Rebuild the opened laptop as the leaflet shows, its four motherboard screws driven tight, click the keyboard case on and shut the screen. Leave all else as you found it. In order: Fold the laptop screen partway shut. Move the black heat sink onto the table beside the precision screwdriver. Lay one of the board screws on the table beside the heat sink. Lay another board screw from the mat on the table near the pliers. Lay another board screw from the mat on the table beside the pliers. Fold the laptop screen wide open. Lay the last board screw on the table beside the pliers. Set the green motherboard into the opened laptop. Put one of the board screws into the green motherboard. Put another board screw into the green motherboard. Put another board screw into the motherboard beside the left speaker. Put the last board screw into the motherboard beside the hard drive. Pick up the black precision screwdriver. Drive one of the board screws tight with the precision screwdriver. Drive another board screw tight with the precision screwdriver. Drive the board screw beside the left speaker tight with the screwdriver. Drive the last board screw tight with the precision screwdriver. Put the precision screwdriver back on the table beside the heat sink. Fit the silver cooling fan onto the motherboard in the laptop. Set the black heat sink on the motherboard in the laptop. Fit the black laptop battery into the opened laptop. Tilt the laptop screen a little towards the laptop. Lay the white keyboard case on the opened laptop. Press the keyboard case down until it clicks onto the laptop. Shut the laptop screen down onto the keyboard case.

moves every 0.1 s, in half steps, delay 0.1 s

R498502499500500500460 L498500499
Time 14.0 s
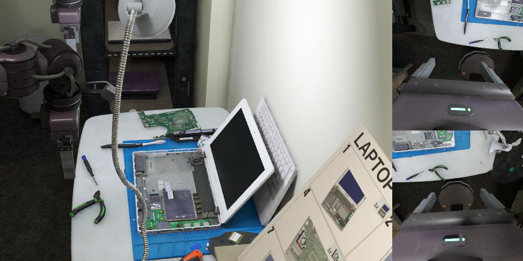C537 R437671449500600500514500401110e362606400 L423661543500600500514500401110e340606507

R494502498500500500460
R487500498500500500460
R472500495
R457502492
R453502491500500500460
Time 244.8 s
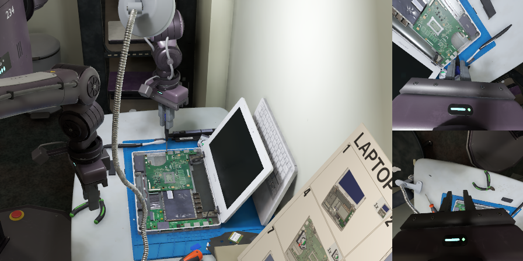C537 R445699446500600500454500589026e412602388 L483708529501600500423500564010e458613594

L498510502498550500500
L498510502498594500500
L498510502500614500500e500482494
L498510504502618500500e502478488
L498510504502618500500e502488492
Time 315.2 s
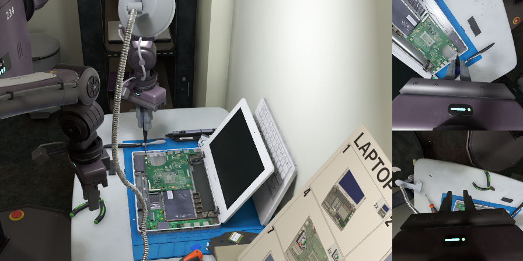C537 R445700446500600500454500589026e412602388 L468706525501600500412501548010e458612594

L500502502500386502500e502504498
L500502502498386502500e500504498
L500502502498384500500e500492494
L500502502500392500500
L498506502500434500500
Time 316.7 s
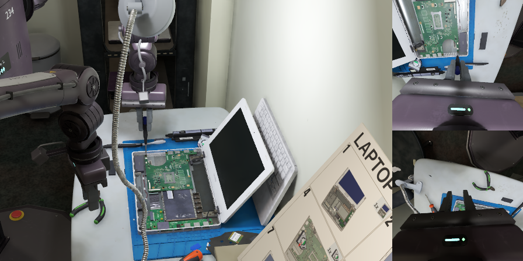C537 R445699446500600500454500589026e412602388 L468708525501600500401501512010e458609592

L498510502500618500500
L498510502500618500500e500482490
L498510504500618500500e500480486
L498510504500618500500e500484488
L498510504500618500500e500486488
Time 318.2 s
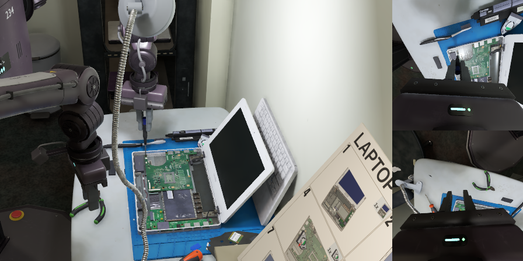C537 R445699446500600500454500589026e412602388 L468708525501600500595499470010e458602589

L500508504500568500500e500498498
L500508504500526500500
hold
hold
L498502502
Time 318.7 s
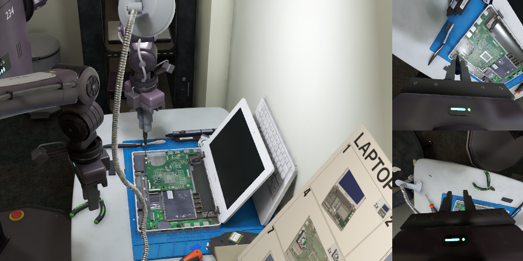C537 R445699446500600500454500589026e412602388 L469708525500600499567499426010e458603590

L498496502
L500494502
L500494502500492500500
L498498502500450500500
L498500502500408500500
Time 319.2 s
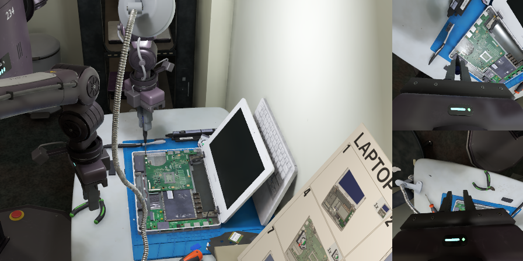C537 R445699446500600500454500589026e412602388 L469706525500600500569500427010e458603590

L498502502498390500500
L500502502498384500500e500510506
L498502502500384500500
L498502502500386500500
L498504502500384500500
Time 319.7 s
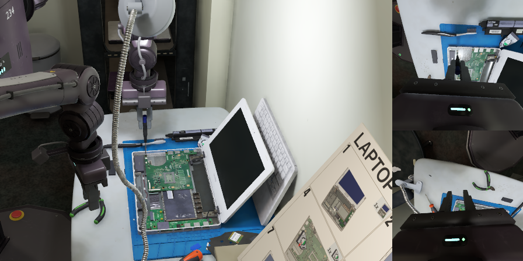C537 R445699446500600500454500589026e412602388 L468706525500600500595500530010e458608592

L500502502500384500500e502510502
L500502500498384500500
L500502500498386500500
L498502502500386500500e502506498
L500502500500384500500e502494496
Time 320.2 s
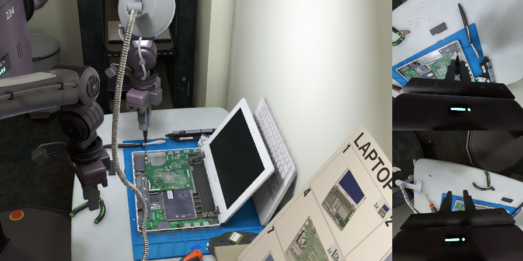C537 R445699446500600500454500589026e412602388 L468706525500600499526500596010e458612594

L500502500500384500500e502486494
L500502502500392500500
L498508502500434500500
L498514502500478500500
L500512502
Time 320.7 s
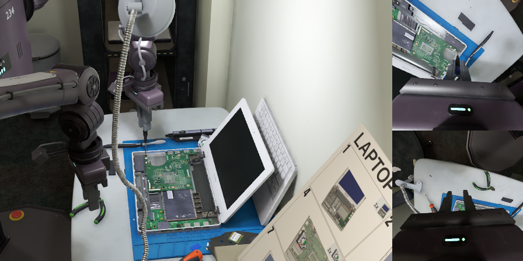C537 R445699446500600500454500589026e412602388 L468707525500600500437500577010e458612593

L500510502498508500500
L500510502498550500500e500490496
L498510502500594500500e502484492
L498510502500612500500e502488490
L498510502500618500500e500488494
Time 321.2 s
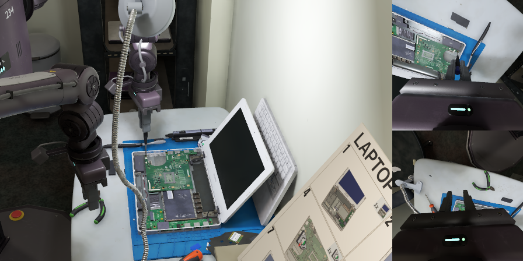C537 R445699446500600500454500589026e412602388 L468708525501600500477500597010e458610592

L498510502500618500500e500494498
L498510502500618500500e500494500
L498510504500618500500e500490496
L498510504500618500500e500486494
L500510504500616502500e500484492
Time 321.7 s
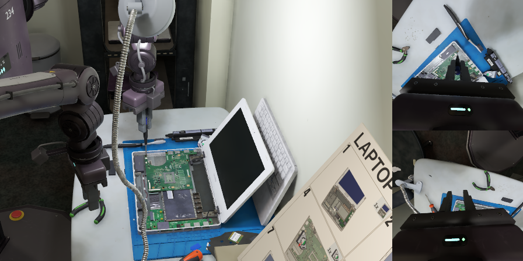C537 R445699446500600500454500589026e412602388 L468708525501600500577499563010e458607591

L500510504502618502500e502484488
L498510504502618500500e502482486
L498510504500618500500e500482488
L498510504500618500500e500492490
L498510504502610500500e502494492
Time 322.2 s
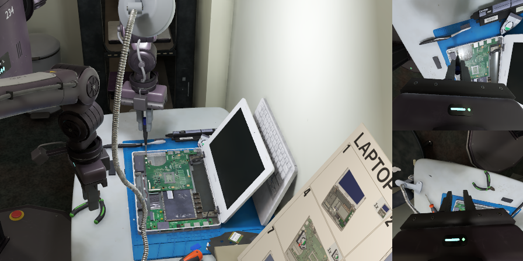C537 R445699446500600500454500589026e412602388 L469708525501600499595499470010e458603590

L498510504502568500500
L498510504500524502500
L498510504500506502500
hold
L498508504
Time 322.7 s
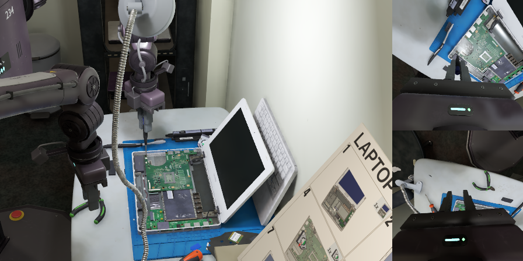C537 R445699446500600500454500589026e412602388 L469708525501600499567499426010e458602589

L498502504
L498496504
L498494502
L498494502500492500500
L498498502500452500500
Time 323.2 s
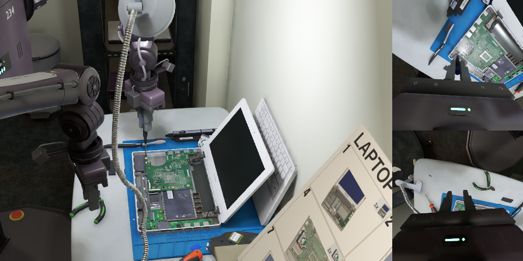C537 R445699446500600500454500589026e412602388 L469707525500600500568499426010e457602590

L498500502500408500500
L500502502500388500500
L500504502500384500500e502510504
L498502502500386500500
L498502500498386500500
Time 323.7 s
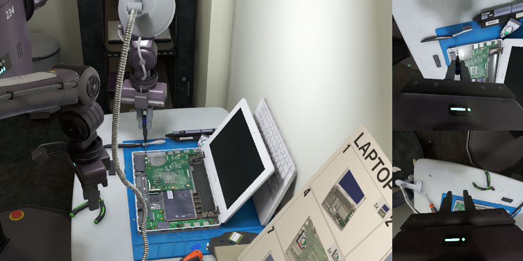C537 R445699446500600500454500589026e412602388 L468706526500600500600500498010e458605591

L498502502498384500500e500512504
L500502502500384500500
L500502500500384500500
L498502500500384500500e502510502
L498502502500386500500
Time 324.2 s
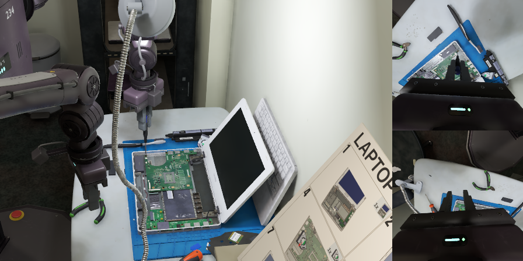C537 R445699446500600500454500589026e412602388 L468706525500600500547500589010e458610593

L498502502500386500500
L500502502500384500500e502506498
L500504502500392500500e502488494
L500506500498434500500
L500512500498478500500
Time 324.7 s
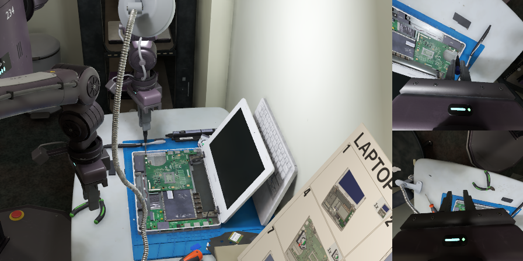C537 R445699446500600500454500589026e412602388 L468706525500600500443500582010e458611593

L500514502
L498510502500508500500e502492492
L498510502500550500500e502486490
L498510502500594500500
L498510504500614500500
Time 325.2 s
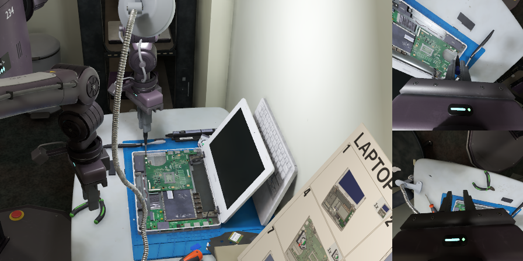C537 R445699446500600500454500589026e412602388 L468708525500600500448501586010e458610592

L498510506500618500500
L498510504502618500500
L498510504502618500500
L498510504500618500500
L498510504500616500500
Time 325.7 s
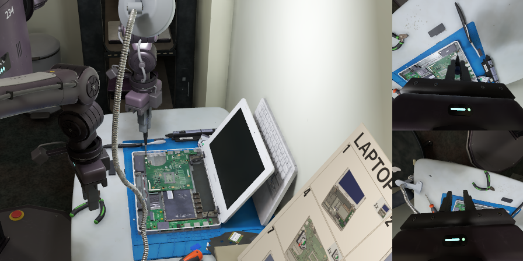C537 R445699446500600500454500589026e412602388 L468708525501600500562500579010e458607591

L500510504500618500500e500480488
L500510504502618500500e500474488
L498510504502618500500e500480488
L498510504502618500500e502494494
L498510504502618500500
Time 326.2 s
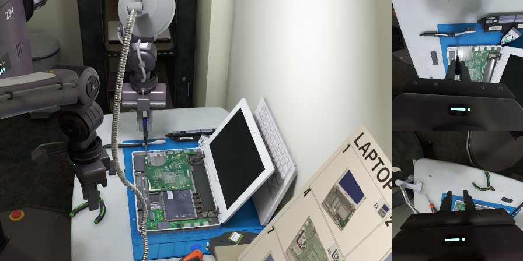C537 R445699446500600500454500589026e412602388 L469708525501600500600499491010e458603590

L498510504500610500500e502506500
L498510504500568502500e502512502
L498510504502524502500
hold
hold
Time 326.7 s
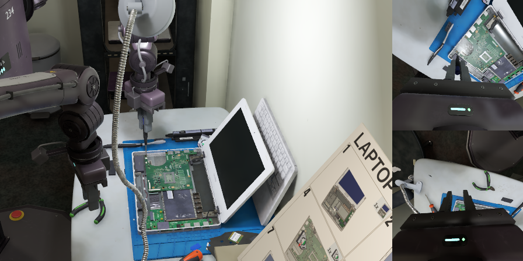C537 R445699446500600500454500589026e412602388 L469708525501600500567499426010e458604590

L498504506
L498498506
L498494504
L498494500500494500500
L498498500498452500500
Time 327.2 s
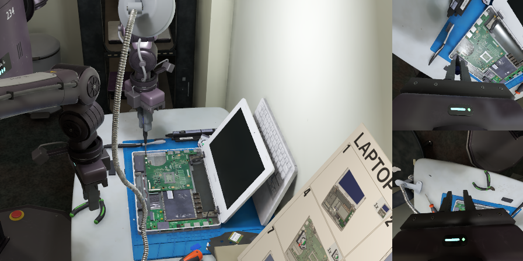C537 R446699446500600500454500589026e412602388 L469707526500600500567500426010e458604590

L498500502498408500500
L500502504500388500500
L498502502500384500500e502510502
L498502500500384500500
L498502500500386500500
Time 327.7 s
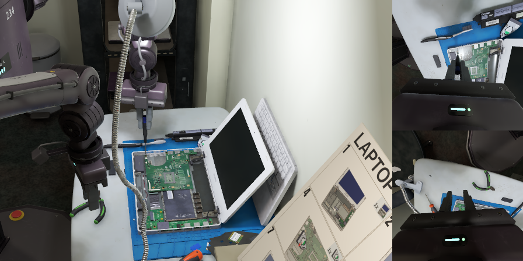C537 R445699446500600500454500589026e412602388 L468706526500600500600500498010e458607592

L500502502498386500500e500510504
L500502502498392500500
L498508502500434500500
L498514502500478500500
L500514502
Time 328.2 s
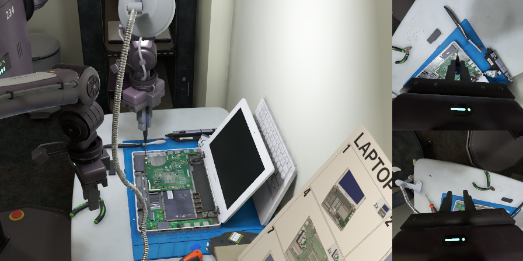C537 R445699446500600500454500589026e412602388 L468707525500600500560500580010e458611593

L500512502500508498500
L500514502500550498500
L502514502500594500500e502486490
L502514502500612500500e502484488
L500514504500616500500e502488490
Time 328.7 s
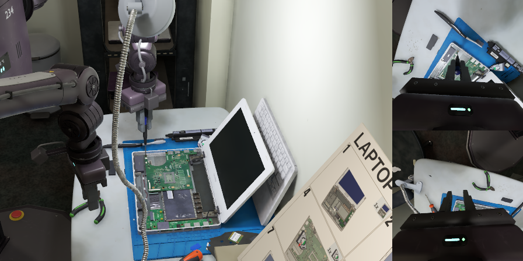C537 R445699446500600500454500589026e412602388 L468708525500600500584500554010e458610592

L498514504500618500500e500484494
L498514504500620500500e500484490
L500514504502618500500e502482490
L500514504502610500500e502482490
L500514504500570500500
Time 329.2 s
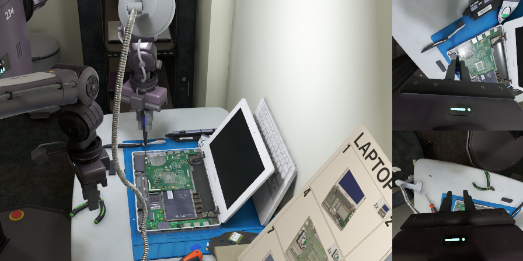C537 R445699446500600500454500589026e412602388 L469708525501600500586499450010e458605590

hold
hold
hold
hold
hold
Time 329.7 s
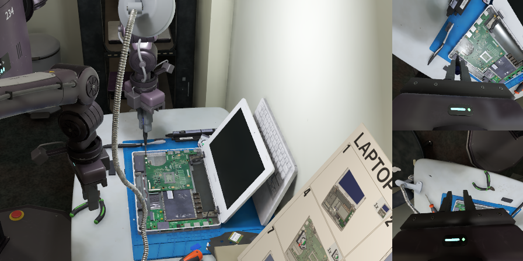C537 R445699446500600500454500589026e412602388 L469708525500600499568499426010e458604590

hold
hold
hold
hold
hold
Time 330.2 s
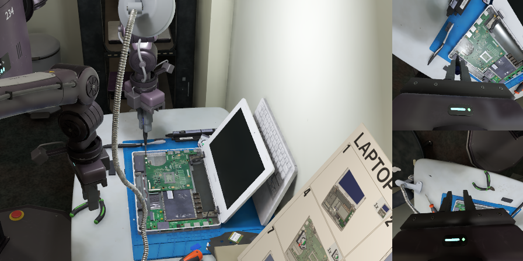C537 R445699446500600500454500589026e412602388 L469708525500600499568499426010e458604590

hold
hold
hold
hold
hold
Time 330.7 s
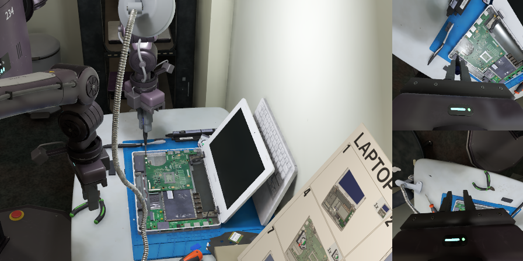C537 R445699446500600500454500589026e412602388 L469708525500600499568499426010e458604590

hold
hold
L498504504
L498498504
L498494502500502500500
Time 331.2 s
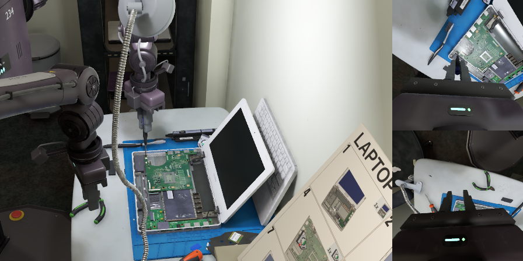C537 R445699446500600500454500589026e412602388 L469708525500600499568499426010e458604590

L498494502500494500500
L500498502500452500500
L500500502500408500500
L498502502500388500500
L498502502500386500500e502508504
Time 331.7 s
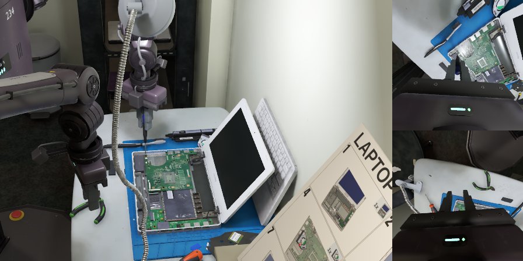C537 R445699446500600500454500589026e412602388 L469706525500600500589500455010e458605591

L498502502498386500500
L500502502498392500500
L500508502500434500500
L500514500500478500500
L498516500
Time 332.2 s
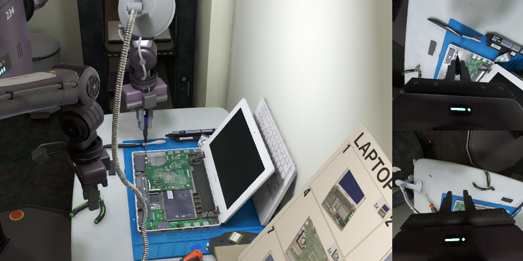C537 R445699446500600500454500589026e412602388 L468707526500600500589500546010e458609593

L498516502500508500500
L500516502500550500500e504494488
L500518504500594500500e502486490
L500518504500612500500e500482492
L498518504500618500500
